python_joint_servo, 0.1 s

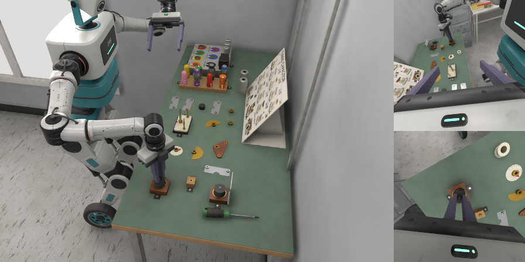R joints 82 78 -83 92 -91 90 -128, 428 -489 67, 0 0 -100, 63 78 0, 16. L joints 59 40 -24 118 -70 89 -26, 373 61 305, -1 -81 -59, -99 9 -11, 128. Torso joints 314. Base. Camera 631 -1267 1014, -6 74 -67, 100 9 1
right.servo_j([1.432, 1.362, -1.444, 1.600, -1.596, 1.567, -2.226])
right.gripper.move(0.016)
left.servo_j([1.037, 0.707, -0.422, 2.061, -1.229, 1.547, -0.454])
left.gripper.move(0.128)
torso.move(0.314)
base.move(0.000, 0.000, 0.000)

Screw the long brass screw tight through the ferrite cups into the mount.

right.servo_j([1.417, 1.360, -1.426, 1.600, -1.602, 1.571, -2.704])
